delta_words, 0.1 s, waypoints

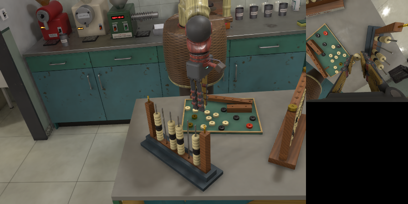R 108 560 825, 1 100 1, -66 1 -75, 25. Base. Camera 781, -7 54 84, 99 12 0

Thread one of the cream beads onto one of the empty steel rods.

R left 18 up 17 near 24 cw 2 close 6 B500499500
